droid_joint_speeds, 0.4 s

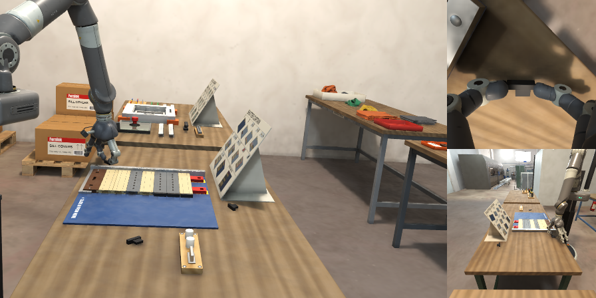R joints 6 51 -4 112 14 11 -87, 574 -84 15, 14 -3 -99, 49 87 5, 33, tips 0 -30 158, 30 115 165, 0 27 160, -30 113 166. Torso joints 908. Base. Camera -1060 -1020 541, 94 26 -23, 29 -95 9

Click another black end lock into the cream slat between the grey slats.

[-0.24, -0.21, -0.33, 0.18, 0.32, 0.12, 0.57, 0.88, 0.000, 0.000, 0.000, 0.000, 0.008, -0.007, 0.000, 0.000, 0.000, 0.000, 0.000, 0.000, 0.000, 0.000, 0.000, 0.000]
